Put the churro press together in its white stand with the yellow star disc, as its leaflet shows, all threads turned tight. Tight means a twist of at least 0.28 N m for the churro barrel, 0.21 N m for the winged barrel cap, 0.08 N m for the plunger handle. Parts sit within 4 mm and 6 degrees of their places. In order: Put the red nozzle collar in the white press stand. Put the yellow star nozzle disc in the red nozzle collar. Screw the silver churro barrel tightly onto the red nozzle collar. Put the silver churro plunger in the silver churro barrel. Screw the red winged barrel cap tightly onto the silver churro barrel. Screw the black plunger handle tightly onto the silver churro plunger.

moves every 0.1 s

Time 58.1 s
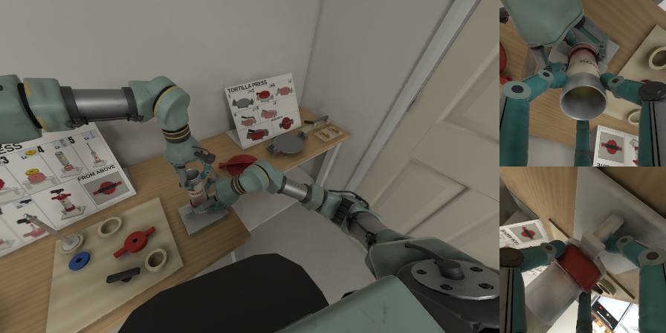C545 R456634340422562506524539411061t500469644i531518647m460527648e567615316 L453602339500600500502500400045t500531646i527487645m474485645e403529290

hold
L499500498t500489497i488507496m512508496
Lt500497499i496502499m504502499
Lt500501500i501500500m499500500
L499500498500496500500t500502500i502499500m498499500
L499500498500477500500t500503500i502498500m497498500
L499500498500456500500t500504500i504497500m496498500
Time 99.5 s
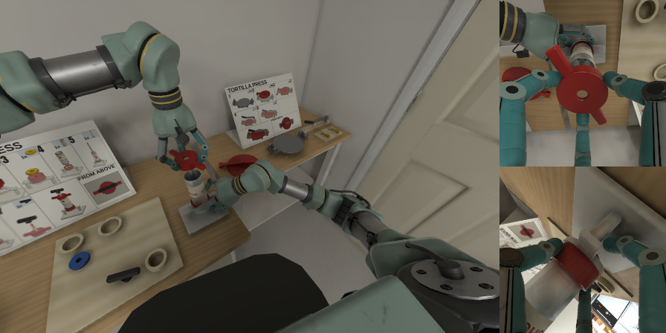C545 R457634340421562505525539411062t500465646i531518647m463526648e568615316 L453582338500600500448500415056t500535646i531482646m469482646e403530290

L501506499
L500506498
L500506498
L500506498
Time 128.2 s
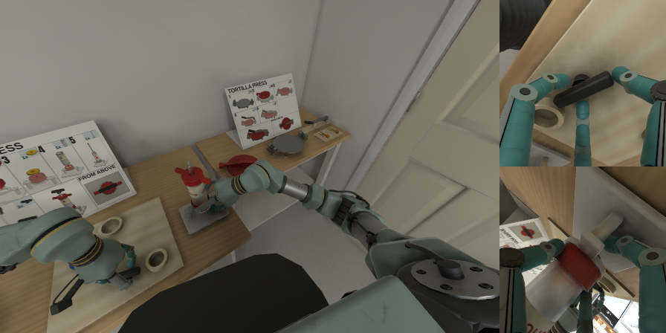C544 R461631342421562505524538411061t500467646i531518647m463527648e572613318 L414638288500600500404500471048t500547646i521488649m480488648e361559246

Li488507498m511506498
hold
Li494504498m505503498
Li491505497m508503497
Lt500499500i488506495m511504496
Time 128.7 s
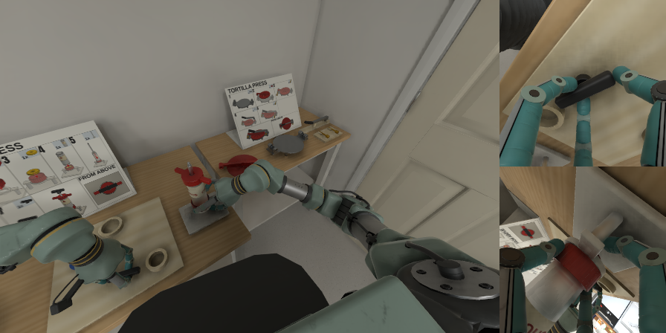C544 R461631342421562505524538411061t500467646i531518647m463527648e572613318 L414638289500600500404500471038t500548647i515493648m485493648e361559246

L501493499t500498501i485506494m514504495
L501481499t500496500i483506492m516504493
L504465503500499500500t500494500i481506490m518503492
L508448508500497501500
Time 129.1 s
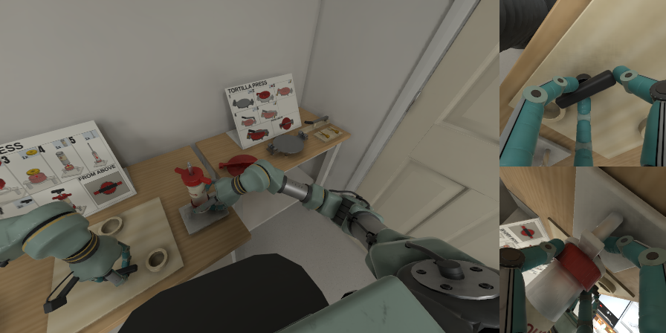C544 R461631342421562505524538411061t500467646i531518647m463527648e573613317 L414632289500600500404500471037t500548647i514494648m486494648e361556246

L516439517500494501500
L524436527499491500500e516464533
L531439536499488500500t500499499i497500498m504499498
L536442542499486500500t500498498i495499497m506499497
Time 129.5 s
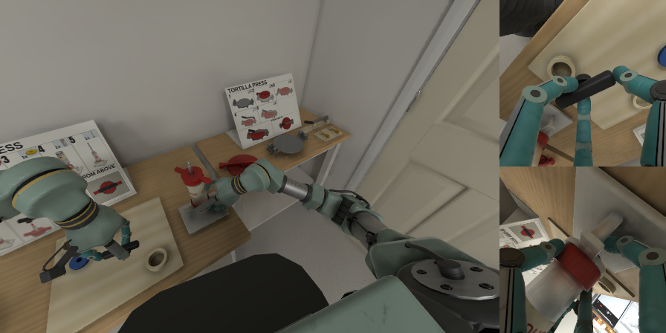C544 R461631342421562505524538411061t500467646i531518647m463527648e572613318 L420614296500600500407500463037t500548647i514493648m485494648e365546254

L539444544500485500500t500497498i493499496m508498496
L540445545500485500500t500496499i489500495m511499495
L540445545500484500500i486502494m513501494
L540445545500484500500t500498502i483505494m515503494
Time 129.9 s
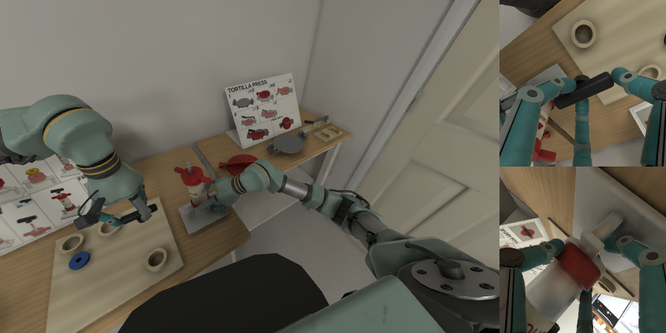C544 R461631342421562505524538411061t500467646i531518647m463527648e572612318 L434594312499600499416499446037t500546646i515491647m486491647e376535269

L540445545500484500500
L540446545500485500500
L540446545500485500500
L540446545501485500500
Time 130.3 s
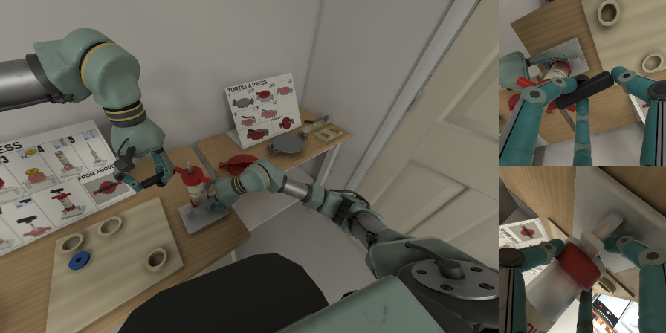C544 R461631342421562505524538411061t500467646i531518647m463527648e572612318 L446578327499600499426499432037t500546648i514491648m486491647e391525280

L539455543501485500500
L536471541501485500500
L529492532501488500500
L518509520
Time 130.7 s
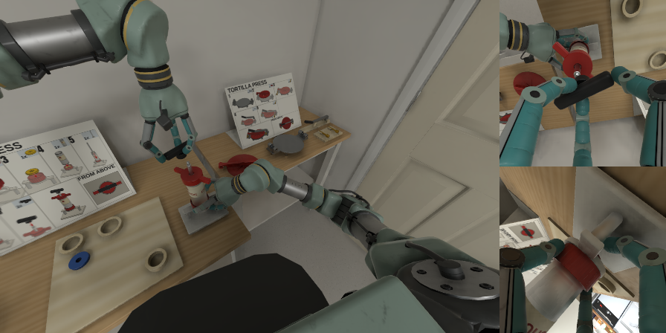C544 R461631342421561505524538411061t500467646i531518647m463527648e572612317 L457569339500600499437499422037t500546648i514491648m486491647e408518289

L508516509501496500500
L502512502
hold
hold
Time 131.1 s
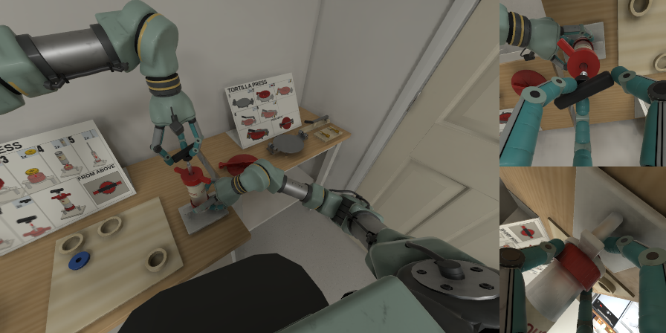C545 R457633340421562505524538411061t500467646i531518647m463527648e568615316 L454576339500600500440499420037t500546648i514491648m486491647e406523289

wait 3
L499499498
L499500498
hold
hold
L500499498
hold
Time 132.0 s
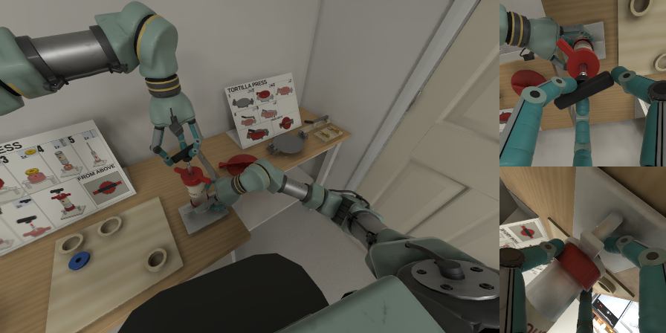C544 R461631342421562505524538411061t500467646i531518647m463527648e572612317 L458573341500600500439499421037t500546648i514491648m486491647e409521291

hold
L500499498
L499501497
L499503497
L499504498
L500505498
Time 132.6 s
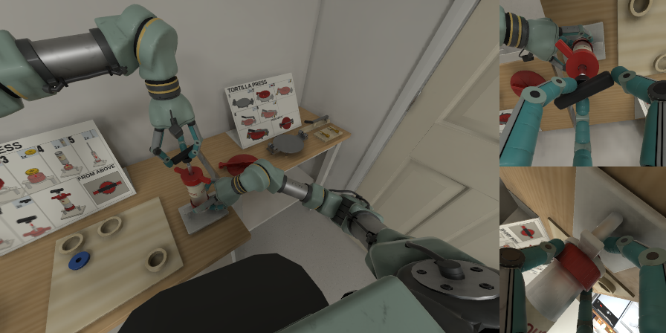C544 R461631342421562505524538411061t500467646i531518647m463527648e572612317 L458574340500600500439499421037t500546648i514491648m486491647e409522291

L500505499
L500505498
L500505498
L500505498
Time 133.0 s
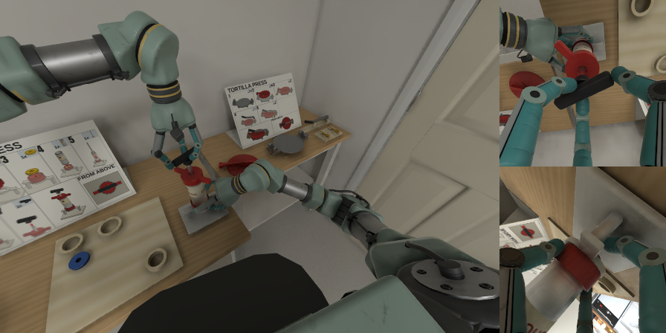C544 R461631342421562505524538411061t500467646i531518647m463527648e572612317 L458576340500600500439499420037t500546648i514491648m486491647e408523291

L500505499
L500504499
hold
R500499499500500500500 L500498498
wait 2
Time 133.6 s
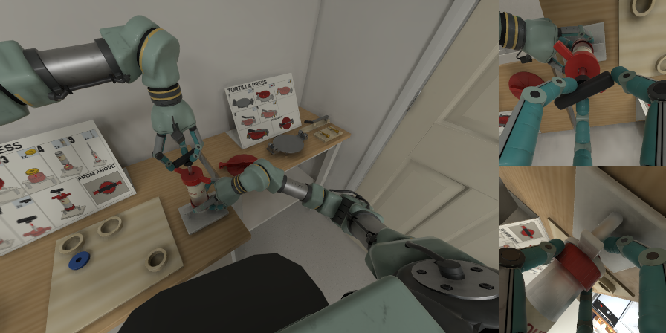C544 R461631342421562505524538411061t500467646i531518647m463527648e572612318 L458577341500600500439500421037t500546648i514491648m485491647e408524291

L500499499
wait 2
L500499498500508499500
L499500498500525499500
L499501498500542499500
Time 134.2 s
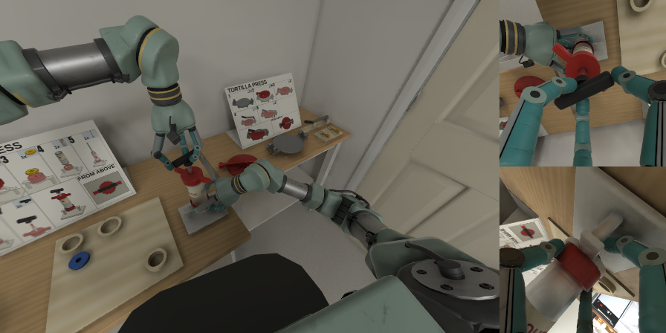C544 R461631342421561505524538411061t500467646i531518647m463528648e572612317 L458577340500600500429500429037t500546648i514491648m485492647e408524291

L498501498501553500500
L498501499501558500500
L498501499501559500500
L498501499500559500500
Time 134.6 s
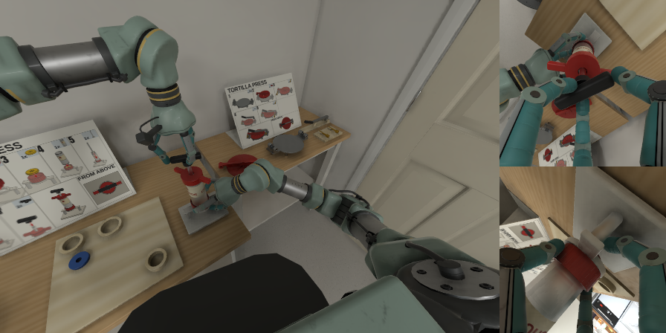C544 R461631342421561505524538411061t500467646i531518647m463528648e572612318 L458578341500600500403500476037t500546648i514491648m485492647e408522291

L498501500500559500500
L499501500500559500500
L499501500500559500500
L499501500500559500500
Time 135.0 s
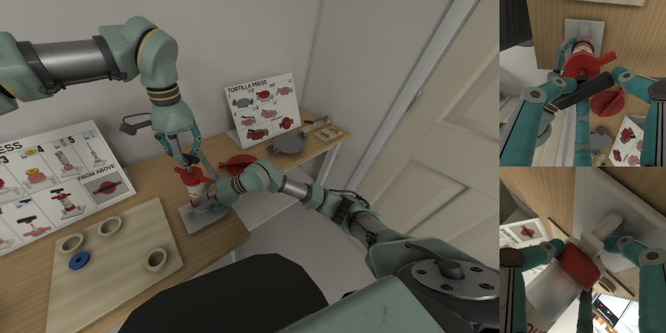C544 R461631342421561505524538411061t500467646i531518647m463528648e572612318 L457578341500600500411500546037t500546648i514491648m485492647e408520290

L499500500500559500500
L499500500501559500500
L499501500501559500500
L499501500501560499500
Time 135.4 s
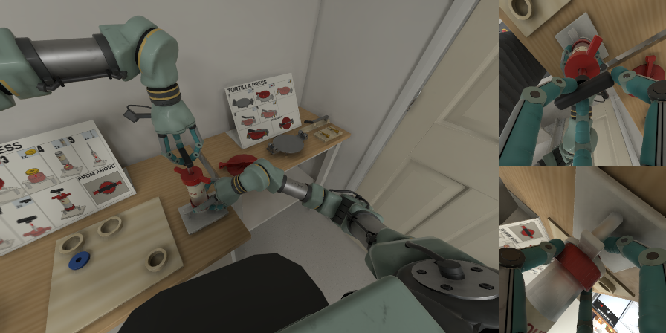C544 R461631342421561505524538411061t500467646i531518647m463528648e572612318 L457578341500600500457500590037t500546648i514491648m485492647e409518290

L499500500500560500500
L499500500500559500500t500501498i496503497m505503498
L500501500500559500500t500502497i495505496m508504497
L500501500501559500500i493506494m511505496
